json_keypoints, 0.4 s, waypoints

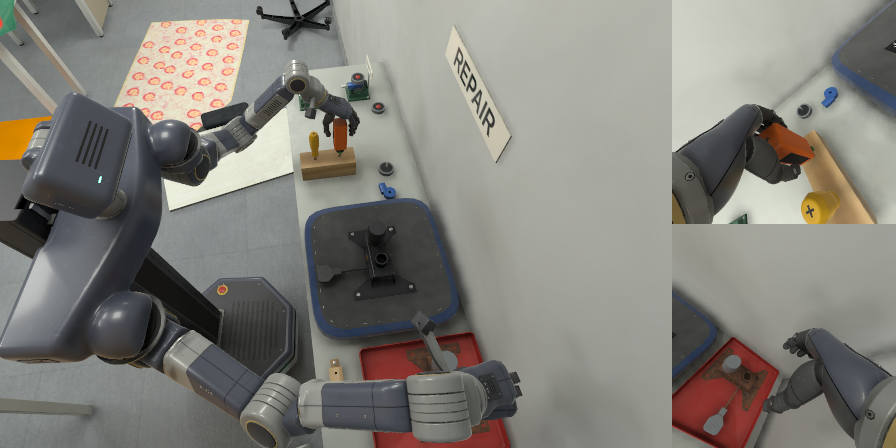R 677 -317 361, 0 1 -100, 98 21 0, 88, tips 15 -5 124, 20 98 126, 4 98 125, -13 99 122, -28 99 105. L 480 444 183, 0 0 -100, -100 -6 0, 57, tips 15 -11 125, 21 -83 125, 4 -83 125, -12 -84 122, -28 -86 109. Base. Camera 460 -374 1039, 0 49 -87, 100 -3 -2
{"right": {"points": [677.8, -317.9, 480.6, 624.4, -328.6, 360.8, 730.2, -305.9, 360.5], "thumb": [15.4, -5.1, 124.2], "index": [20.5, 97.8, 125.5], "middle": [3.7, 98.5, 125.1], "ring": [-12.8, 98.9, 121.7], "little": [-27.8, 98.9, 105.2]}, "left": {"points": [481.0, 443.6, 302.8, 441.8, 441.3, 183.0, 519.1, 446.0, 182.7], "thumb": [15.2, -10.8, 124.6], "index": [20.8, -83.0, 125.4], "middle": [4.1, -83.4, 125.5], "ring": [-12.4, -84.0, 121.8], "little": [-27.9, -85.9, 109.3]}, "base": [0.0, 0.0, 0.000]}

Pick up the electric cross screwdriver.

{"right": {"points": [677.6, -318.1, 480.6, 624.2, -328.7, 360.8, 730.1, -306.1, 360.5], "thumb": [15.3, -5.1, 124.2], "middle": [3.7, 98.4, 126.0], "ring": [-12.7, 99.1, 121.7], "little": [-27.9, 98.7, 106.2]}, "left": {"points": [481.6, 443.8, 302.5, 447.3, 441.8, 182.6, 514.9, 445.9, 182.3], "thumb": [15.2, -15.2, 124.6], "index": [20.8, -78.5, 125.4], "middle": [4.1, -79.0, 125.5], "ring": [-12.4, -79.5, 121.8], "little": [-27.9, -81.4, 109.3]}}
